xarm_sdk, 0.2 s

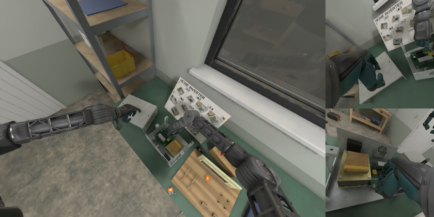R 480 -14 66, -6 -5 -100, -37 93 -2, 0, tips 18 36 106, 20 54 108, 7 45 63, -10 43 56. L 476 257 230, 0 1 -100, -94 35 0, 6, tips 18 -32 106, 18 -62 108, 7 -43 74, -10 -40 66. Base. Head 11 59. Camera 227 13 827, 51 10 -86, 20 -98 0
right.set_servo_cartesian([480.0, -13.7, 66.3, -178.6, -4.3, -158.6])
right.set_gripper_position(0)
right.move_thumb(17.7, 35.6, 106.4)
right.move_index(20.4, 54.2, 108.1)
right.move_middle(6.5, 44.6, 63.3)
right.move_ring(-10.1, 43.4, 55.6)
left.set_servo_cartesian([476.4, 257.2, 230.4, 179.9, 0.4, -110.2])
left.set_gripper_position(49)
left.move_thumb(17.6, -31.9, 106.5)
left.move_index(18.0, -61.7, 107.8)
left.move_middle(6.5, -43.2, 74.1)
left.move_ring(-9.8, -40.2, 66.0)
base.move(0.0, 0.0, 0.0)
head.move(11.4, 58.9)

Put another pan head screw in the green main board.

right.set_servo_cartesian([480.2, -15.2, 64.3, -178.6, -4.3, -158.6])
right.move_thumb(18.4, 41.6, 103.6)
right.move_index(20.7, 47.8, 104.1)
right.move_middle(6.5, 44.6, 63.2)
right.move_ring(-10.1, 43.4, 55.5)
left.set_servo_cartesian([476.3, 257.2, 230.3, 179.9, 0.4, -110.2])
left.set_gripper_position(53)
left.move_thumb(17.7, -31.7, 106.4)
left.move_index(18.0, -61.5, 107.7)
left.move_middle(6.5, -43.3, 74.3)
left.move_ring(-9.8, -40.3, 66.0)
head.move(11.5, 58.9)
